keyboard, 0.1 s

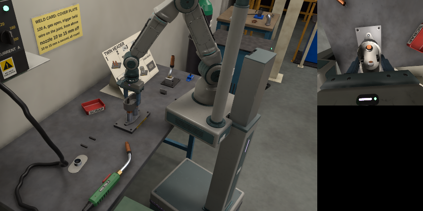R -96 765 1106, 1 100 1, -89 0 46, 58. Base. Camera 892, 3 58 81, 100 -5 0

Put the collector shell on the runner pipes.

> f1 x12
